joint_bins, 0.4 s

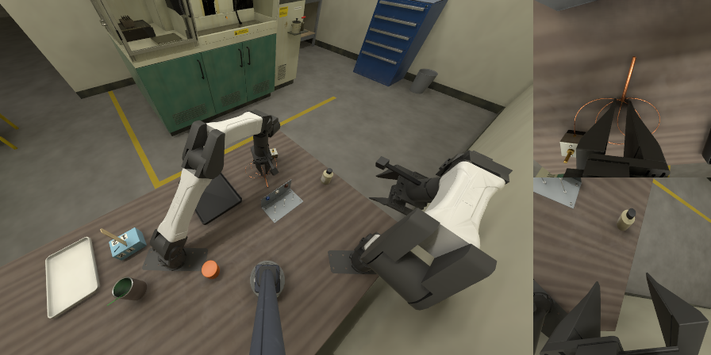R joints -49 -33 128 73 62 64, 245 -340 161, 48 15 -86, 84 -38 40, 75. L joints 35 49 58 71 91 50, 414 20 14, 3 0 -100, -27 96 -1, 20. Camera -86 1 638, 61 1 -80, 2 -100 0

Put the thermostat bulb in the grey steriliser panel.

128 128 128 128 128 128 255 128 128 128 126 127 128 18
